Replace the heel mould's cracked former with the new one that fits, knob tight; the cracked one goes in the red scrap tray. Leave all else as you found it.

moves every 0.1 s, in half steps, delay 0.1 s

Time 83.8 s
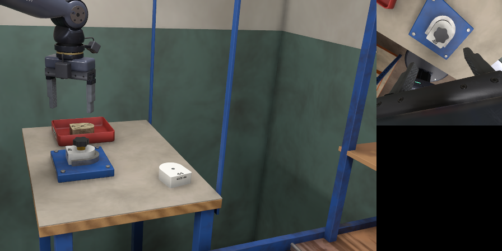C519 R431583508501600501597499477090e379491450

R492484489
hold
hold
R500500500
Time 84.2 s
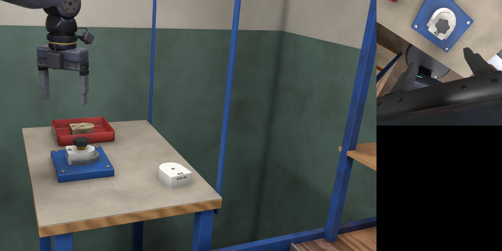C519 R429578505501600500597499477090e376490446

hold
hold
hold
hold
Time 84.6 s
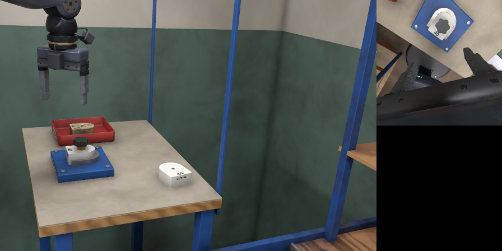C519 R429578505501600500597499477090e376490447

hold
hold
hold
hold
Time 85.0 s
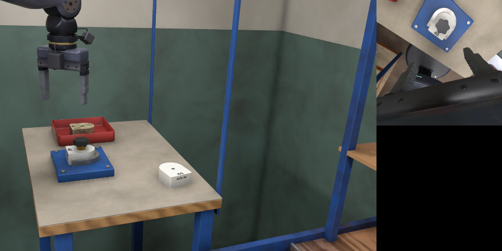C519 R429578505501600500597499477090e376490447

done
